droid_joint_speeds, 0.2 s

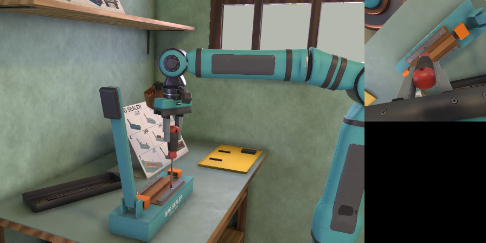R joints -30 -13 104 0 89 41, 464 232 1041, 0 0 -100, 19 98 0, 31. Camera -184 1004 1305, 61 -77 -21, -78 -63 3

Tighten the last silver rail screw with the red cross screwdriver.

[0.02, -0.01, 0.01, 0.02, 0.01, 2.00, 0.80]
